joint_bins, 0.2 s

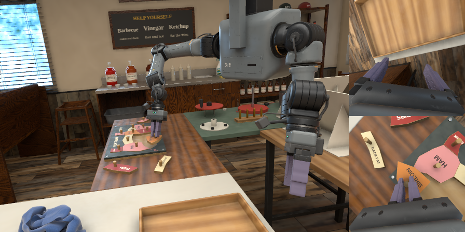R joints 91 75 -123 127 -40 -24 -81, 386 -293 89, 32 19 -93, 51 -86 0, 14. L joints 6 6 26 121 17 -108 86, 434 468 172, 34 13 -93, -73 -59 -35, 94. Torso joints 456. Base. Camera 911 740 487, -51 -82 -26, -83 55 -7

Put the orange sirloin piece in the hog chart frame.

127 149 127 118 133 149 82 0 128 128 128 128 128 128 128 255 128 128 128 128
